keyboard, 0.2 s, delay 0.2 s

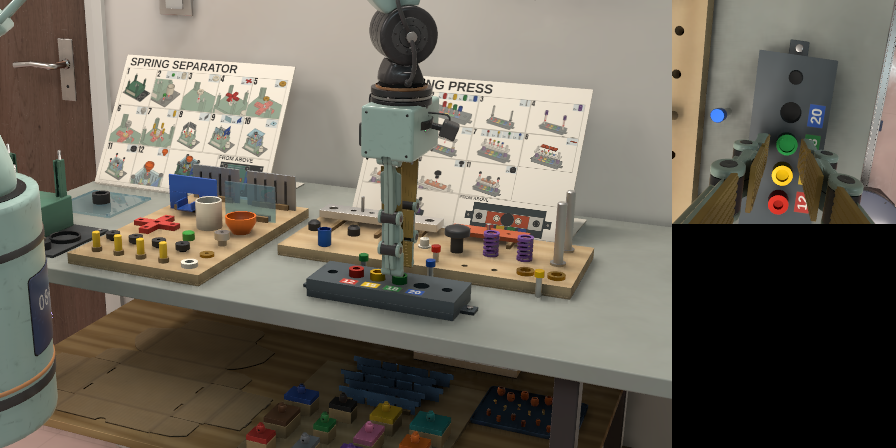R 97 506 1434, 0 100 0, -41 0 -91, 34. Base. Camera 579, 0 30 95, 100 0 0

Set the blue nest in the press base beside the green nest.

> a21 r10 w37 z4
